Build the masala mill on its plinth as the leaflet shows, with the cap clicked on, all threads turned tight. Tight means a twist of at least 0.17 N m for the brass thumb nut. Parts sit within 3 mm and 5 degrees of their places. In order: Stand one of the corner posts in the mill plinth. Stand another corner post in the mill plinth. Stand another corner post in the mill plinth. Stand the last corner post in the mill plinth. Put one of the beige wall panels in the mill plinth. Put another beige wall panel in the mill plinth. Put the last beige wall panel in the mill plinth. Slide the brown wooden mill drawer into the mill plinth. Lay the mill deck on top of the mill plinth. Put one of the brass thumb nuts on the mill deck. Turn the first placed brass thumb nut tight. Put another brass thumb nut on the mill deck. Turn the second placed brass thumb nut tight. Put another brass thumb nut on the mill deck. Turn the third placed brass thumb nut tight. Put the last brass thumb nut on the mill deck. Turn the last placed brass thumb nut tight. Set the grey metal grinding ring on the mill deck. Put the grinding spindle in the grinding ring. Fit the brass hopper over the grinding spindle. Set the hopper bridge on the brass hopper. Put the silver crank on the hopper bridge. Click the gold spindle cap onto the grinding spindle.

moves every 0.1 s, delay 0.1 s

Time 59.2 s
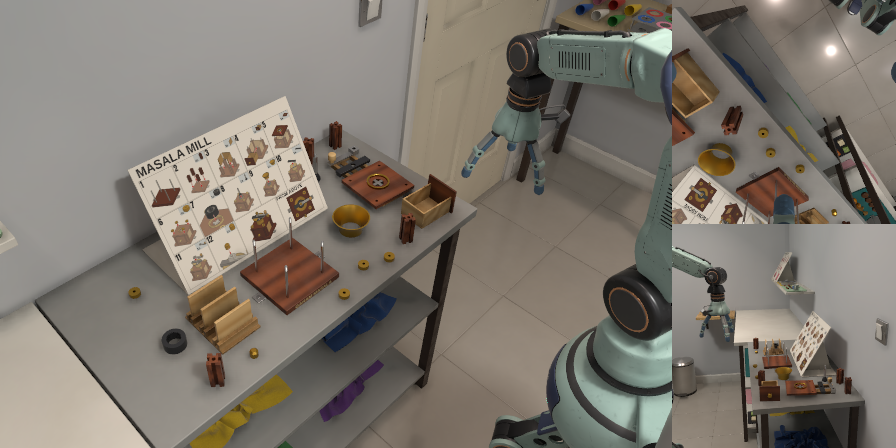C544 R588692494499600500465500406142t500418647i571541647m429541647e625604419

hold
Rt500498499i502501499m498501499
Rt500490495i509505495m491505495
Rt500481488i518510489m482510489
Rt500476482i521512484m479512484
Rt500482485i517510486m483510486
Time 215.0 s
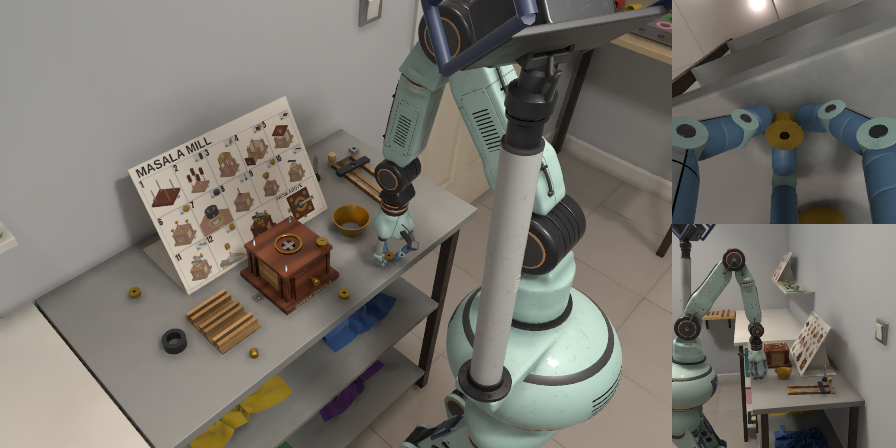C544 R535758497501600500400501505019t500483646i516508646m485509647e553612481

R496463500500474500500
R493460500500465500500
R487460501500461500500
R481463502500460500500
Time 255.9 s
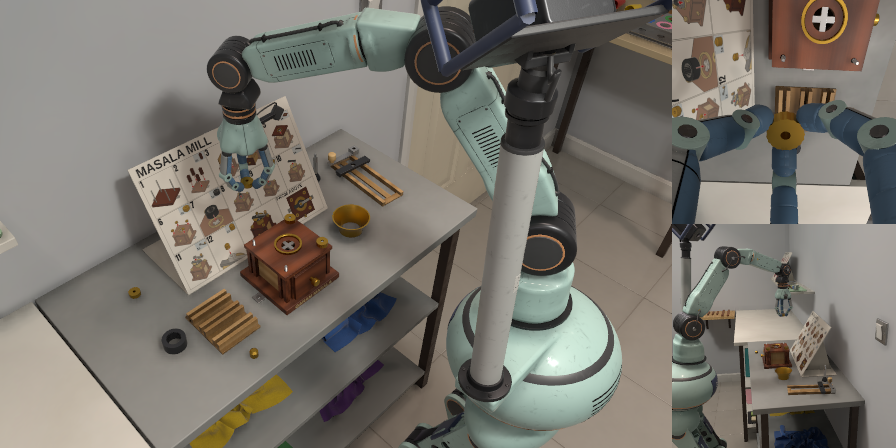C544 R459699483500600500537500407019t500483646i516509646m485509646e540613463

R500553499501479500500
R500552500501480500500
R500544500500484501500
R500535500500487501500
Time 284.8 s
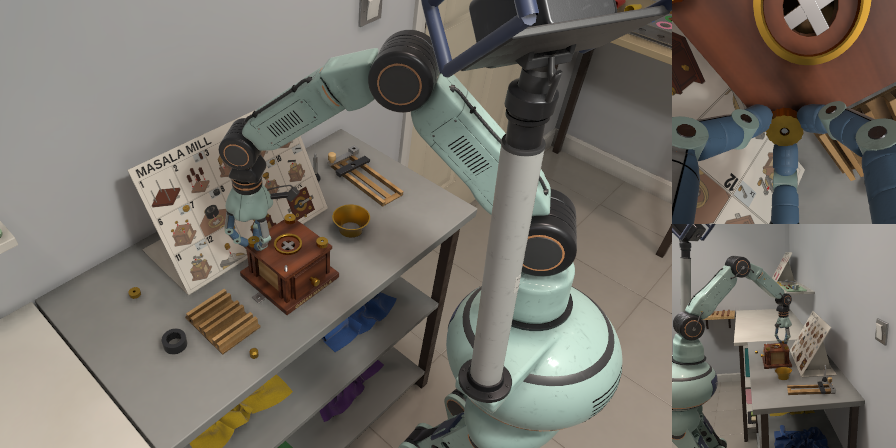C544 R460735483500600500448500415019t500483646i515510647m486509646e529623466

R500499502500559501500
R500499502500559500500
R501499502500559500500
R501499502500558501500i480489488m514488490
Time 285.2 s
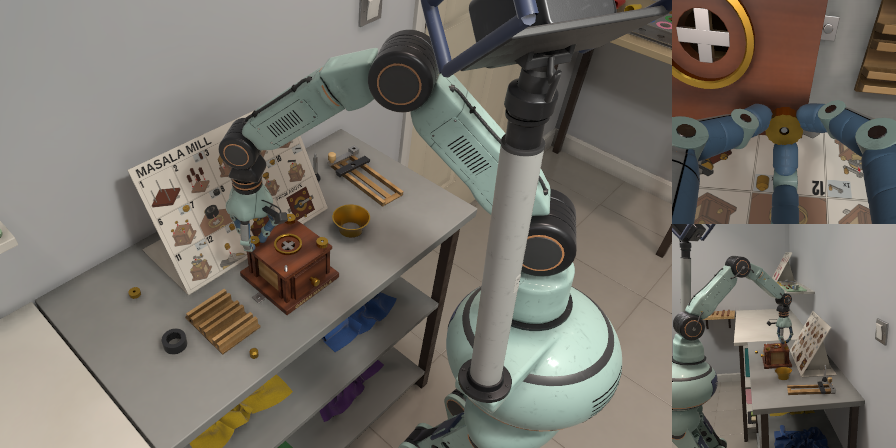C544 R460735483500600500401500486019t500482647i516509647m486509646e529623466

R501499502500559501500
R501499502500559500500
R501499501500560500500
R501499501500559500500
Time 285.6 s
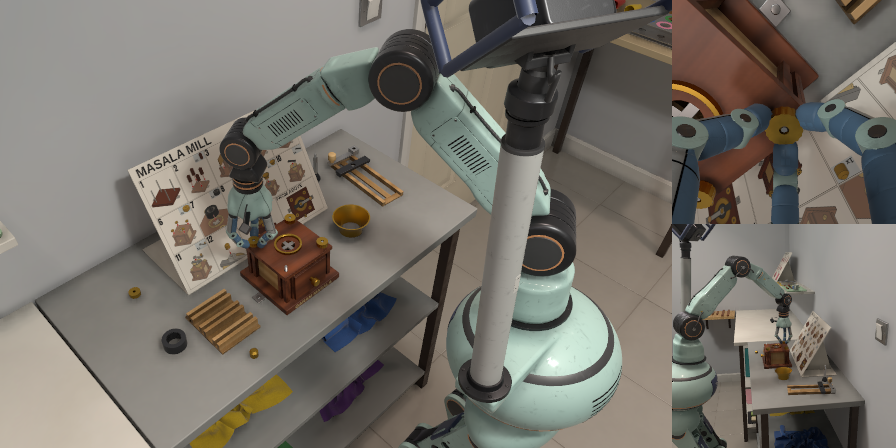C544 R460735484500600500427500568019t500482647i516508647m487509645e530623466

R501499500500558501500i478491488m513487491
R501499500501555501500
R500499500500549500500i476494488m511487492
R499499500500540500500t501516492i474496488m509488493
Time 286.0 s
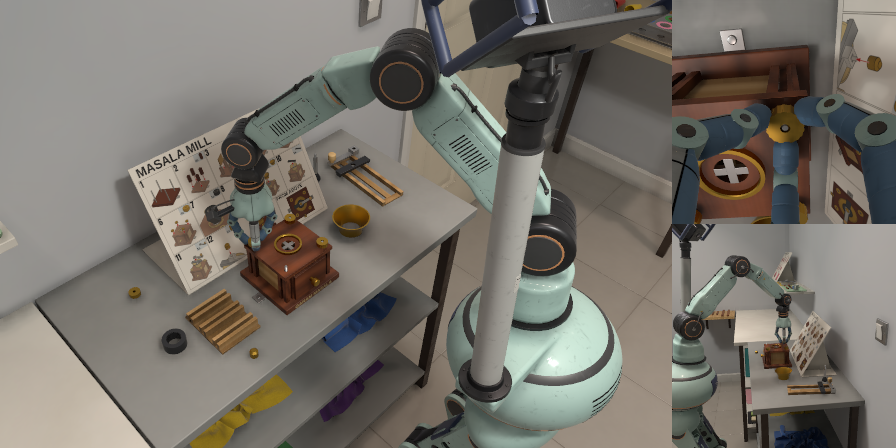C544 R461735483500600500501500600019t500482647i520505647m489508645e530622466

R499500501500529500500
R499500501500517500500t501516492i472499487m508487493
Rt501516492m510485492
Rt501516492i474501488m511483491
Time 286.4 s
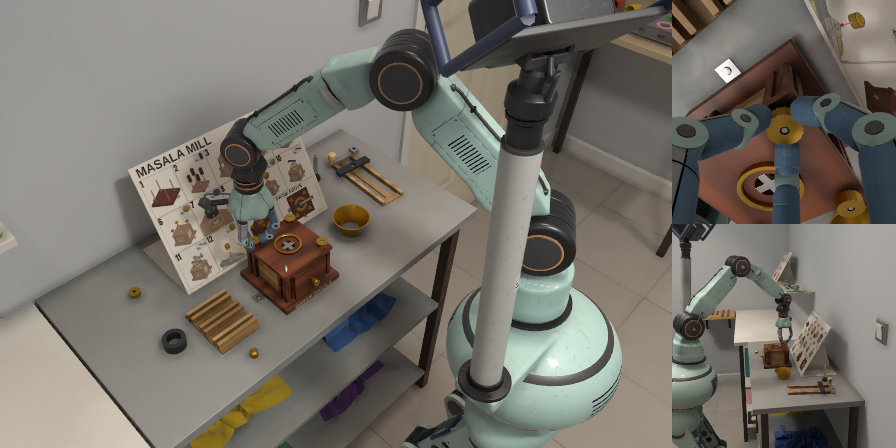C544 R460735483500600500536500593018t500483646i518503646m487510645e530623466

hold
R501500501500502500500t501516492i473503488m510482491
R501499501500514500500t501516492
R501499501500524500500t501516492i472504488m510481491
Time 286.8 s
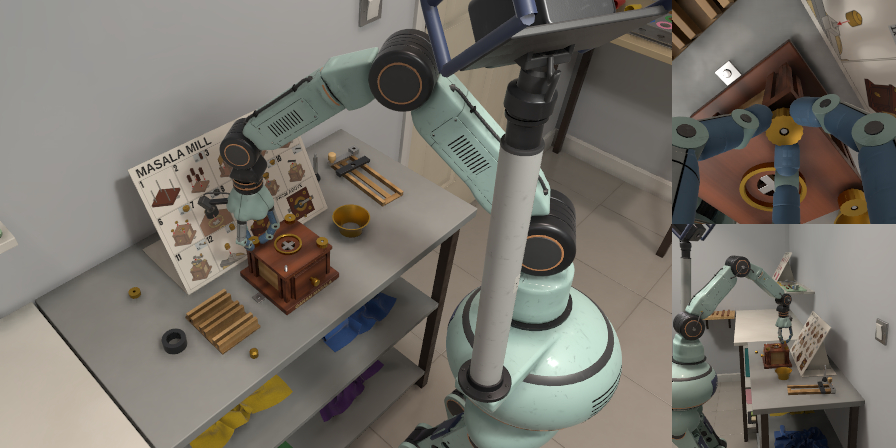C544 R460735483500600499544501590018t500483646i517503646m487510645e530623466

R502500501501518500500t501516492
Rt501515492i473505488m509478490
R502500500500502500500t502515492
Rt502515492
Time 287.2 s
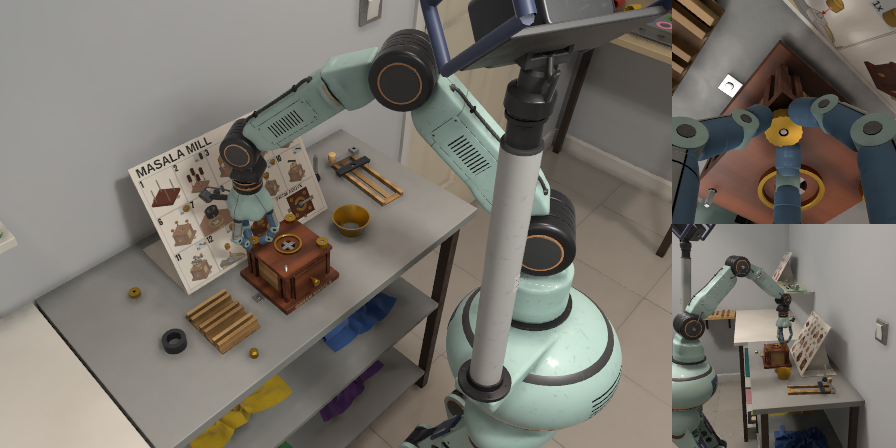C544 R460735483500600500558500582018t500483646i517503646m487511646e530623466

Rt501511494i480501491m510486492
Rt500504498i493500498m503494498
Rt500499500i501501500m499500500
R502499501t500497500i502503500m496501500
Rt500496500i503504500m494502500
Rt500494500i505507500m492502501
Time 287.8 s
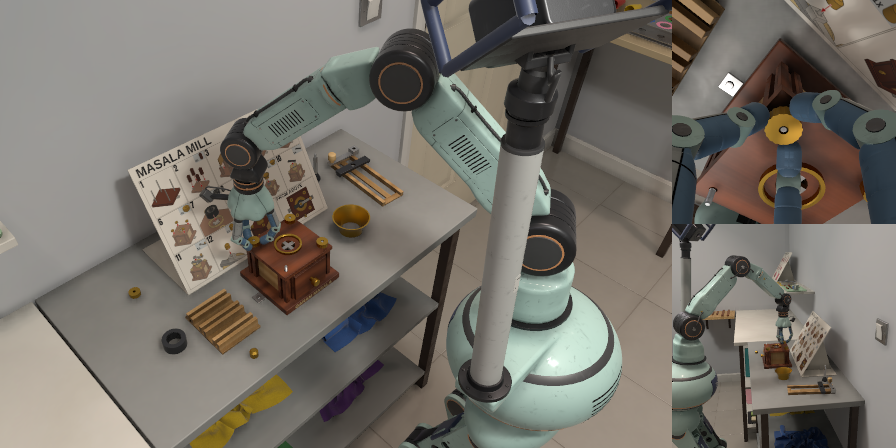C544 R460735483500600500558500581025t500479646i521503646m485513645e530622466

Rt500494500i504508500m494500501
Rt500497500i501508500
Ri498505500
Rt500501500
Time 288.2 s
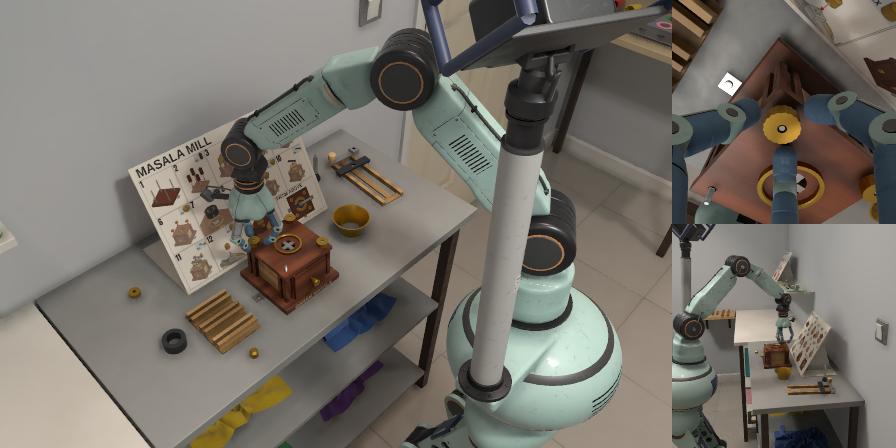C544 R460735483500600500558500581035t500474646i523512646m479513646e530622466

hold
hold
R500489500
R500478500
R500476500
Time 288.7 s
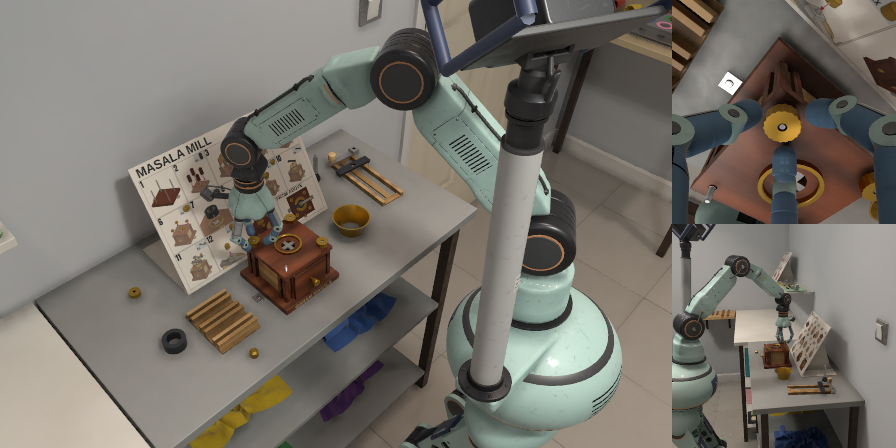C544 R460731483500600500558500581034t500475646i522512646m479513646e532620465

R500481500
R500489500
hold
hold
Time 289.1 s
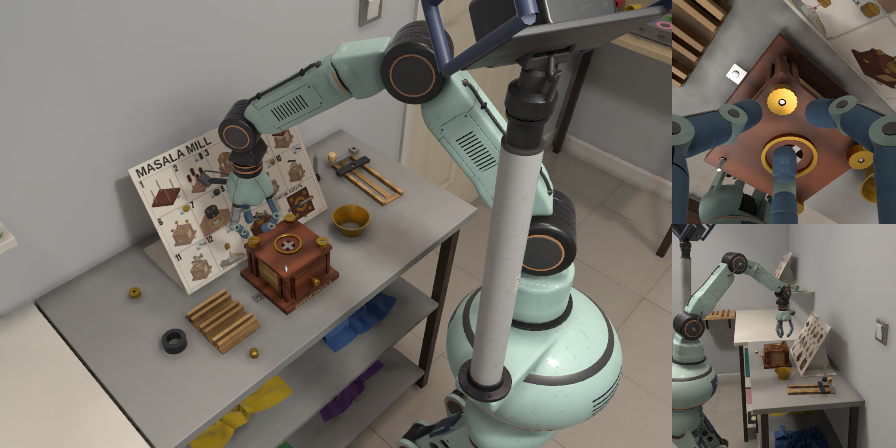C544 R460725483500600500558500581034t500475646i522512646m479513646e534619465

hold
B500503500
B500509500
B500517500
B500523499
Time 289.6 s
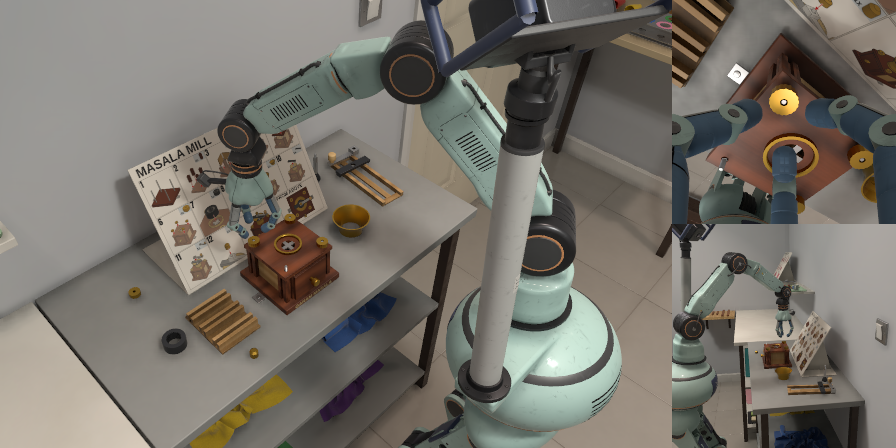C544 R459725482500600500558500581034t500475646i522512646m479513646e531619462

B500527499
B500531499
B500533499
B500534499
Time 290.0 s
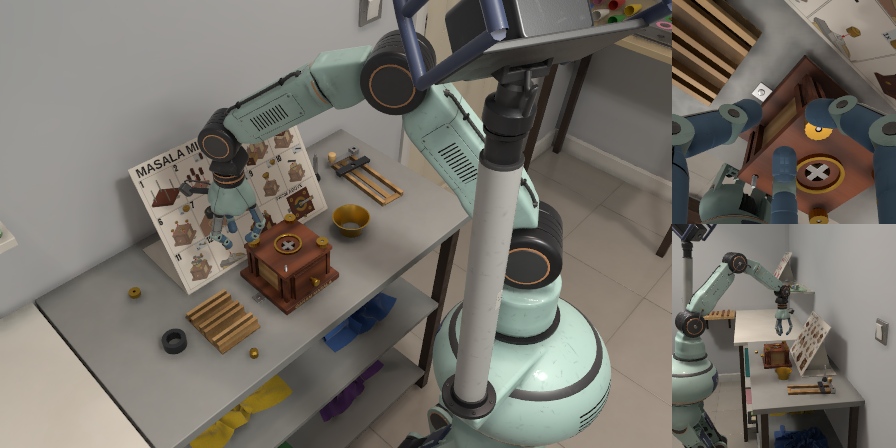C544 R450725474500600500558500581034t500475646i522512646m479513646e522619453

B500533499
B500531499
B500528499
B501523500
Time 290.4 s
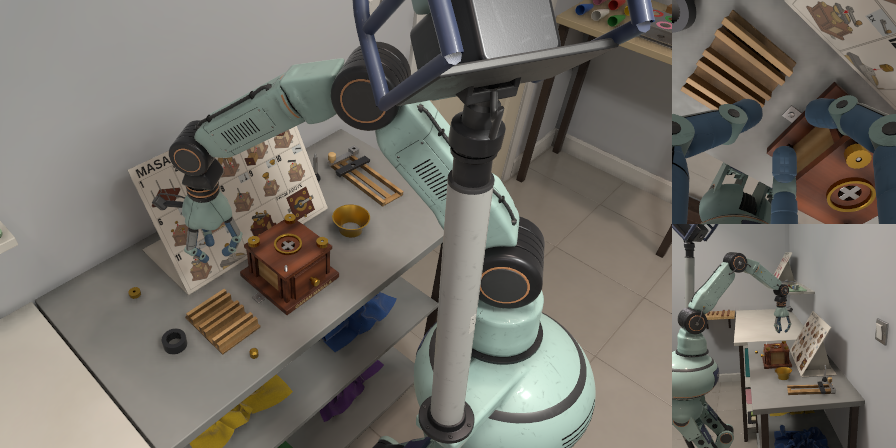C544 R440725464500600500559500581034t500475646i522512646m479513646e512619444

B501518500
B500511500
B500505500
hold
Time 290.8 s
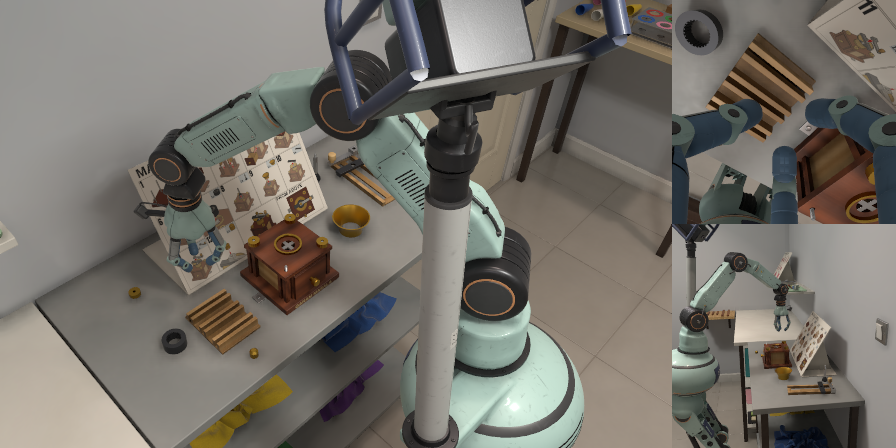C544 R434725459500600500559500581034t500475646i522512646m479513646e508619440

hold
hold
hold
hold
